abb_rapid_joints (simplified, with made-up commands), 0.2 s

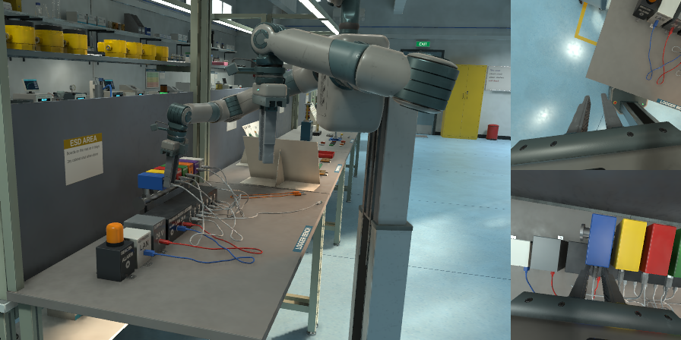R joints 63 25 -77 92 56 -90 81, 649 -111 1000, 15 -5 -99, -29 -96 0, 27. L joints 129 99 -116 134 -85 103 -131, 333 497 1219, 0 0 -100, 20 -98 0, 27. Torso joints 922. Base. Camera 392 1532 1405, -3 -98 -21, -100 3 4
T_ROB_R: MoveAbsJ [62.9,24.7,-76.9,91.7,56.4,-90.3,80.5], v10, fine, tool0;
T_ROB_R: g_MoveTo 27.1;
T_ROB_L: MoveAbsJ [129.4,99.2,-116.4,134.5,-85.5,103.0,-131.5], v10, fine, tool0;
T_ROB_L: g_MoveTo 26.7;
Set_torso [921.6];
Set_base [0.0,0.0,0.0];

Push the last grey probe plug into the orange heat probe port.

T_ROB_R: MoveAbsJ [63.8,25.0,-76.5,93.4,57.3,-91.7,81.3], v40, fine, tool0;
